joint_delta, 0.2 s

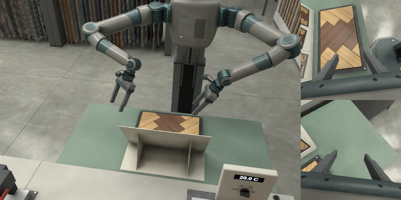R joints 80 57 -102 120 -132 87 115, 581 -386 981, 34 -34 -88, -70 -71 0, 90. L joints 93 37 -122 116 -94 31 -14, 513 59 965, 1 -52 -86, -100 -1 -1, 82. Torso joints 838. Base. Camera 1748 7 1953, -78 -13 -61, -17 99 0

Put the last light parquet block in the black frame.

L529572519483632552341508 B500500500
